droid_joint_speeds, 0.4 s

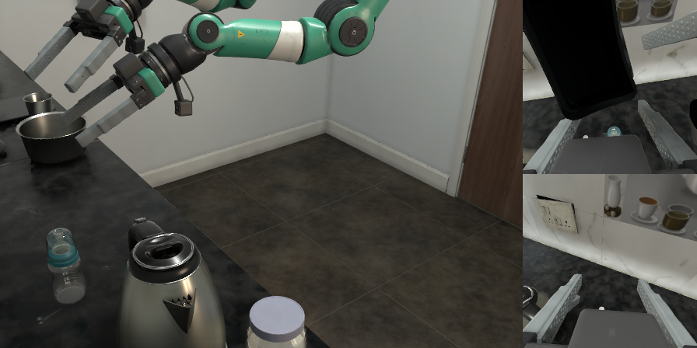R joints -20 36 76 -1 -51 1, 606 24 381, 82 29 -50, 34 -94 0, 80. L joints -21 26 72 -22 -39 25, 589 40 304, 88 -8 -46, -9 -100 0, 80. Torso joints 528. Base. Camera 819 826 646, -52 -71 -48, -81 59 1

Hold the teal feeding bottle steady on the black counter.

[0.00, 0.00, 0.00, 0.00, 0.01, 0.00, 0.00, 0.00, 0.00, -0.01, 0.00, 0.01, 0.00, 0.00, -0.090, 0.000, 0.000, 0.000]
